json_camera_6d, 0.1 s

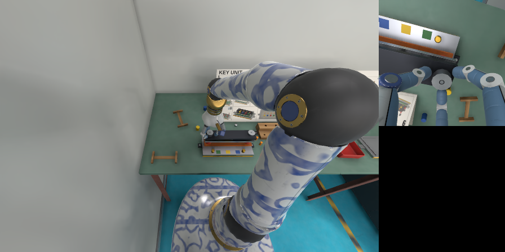R 99 30 681, 0 62 79, -96 -21 17, 38, tips 0 -27 146, 23 14 146, -23 13 146. Base. Camera 687, 0 -61 -79
{"arm": {"position": [0.099, 0.030, 0.681], "rotation": [-0.270, 0.759, -0.592, -0.963, -0.211, 0.169], "gripper": 0.038, "thumb": [0.000, -0.027, 0.146], "index": [0.023, 0.014, 0.146], "middle": [-0.023, 0.013, 0.146]}, "base": [0.000, 0.000, 0.000]}

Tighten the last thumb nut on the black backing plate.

{"arm": {"position": [0.100, 0.030, 0.680], "rotation": [0.247, 0.759, -0.603, -0.969, 0.198, -0.149], "gripper": 0.038, "thumb": [0.000, -0.027, 0.146], "index": [0.024, 0.013, 0.146], "middle": [-0.024, 0.013, 0.146]}, "base": [0.000, 0.000, 0.000]}
